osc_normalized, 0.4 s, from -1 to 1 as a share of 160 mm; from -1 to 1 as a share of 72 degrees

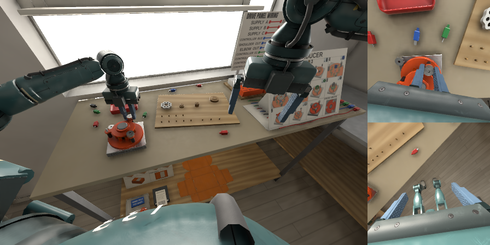R 408 -86 219, 0 0 -100, 0 -100 0, 110. L 450 339 79, 0 0 -100, 27 -96 0, 23. Base. Camera 109 22 428, 71 19 -68, 26 -97 0

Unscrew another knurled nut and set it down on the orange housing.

[0.000, 0.000, 0.000, 0.000, 0.000, 0.000, -1.00, 0.001, -0.005, 0.000, -0.006, -0.008, 0.611, 0.66, 0.000, 0.000, 0.000]
